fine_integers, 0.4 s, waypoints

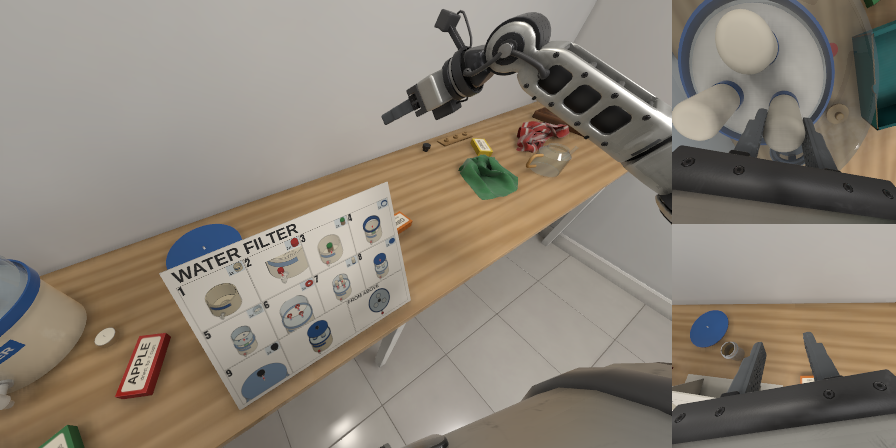R 566 -286 364, 66 38 -65, 50 -87 0, 47. L 455 593 219, 0 0 -100, -95 32 0, 41. Base. Camera 117 -23 576, 66 -20 -73, -29 -96 0
56640,-28643,36399,-25831,-6859,-11935,4657,45537,59274,21890,-18263,25557,-6,4077,0,0,0

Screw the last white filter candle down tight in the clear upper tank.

56625,-28632,36374,-25836,-6860,-11933,4657,45412,59460,21890,-18424,25442,-5,5577,-9,5,3
